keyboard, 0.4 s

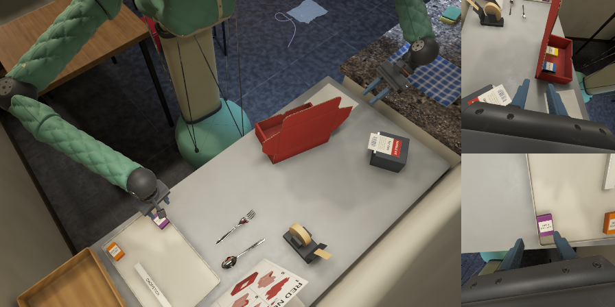R -306 1055 408, 0 100 1, -67 1 -74, 59. L 445 914 758, -65 71 -27, -40 -2 92, 35. Base. Camera 1151, -5 86 51, 100 5 0

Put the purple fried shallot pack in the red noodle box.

R> a12 f17 s11 L> s1
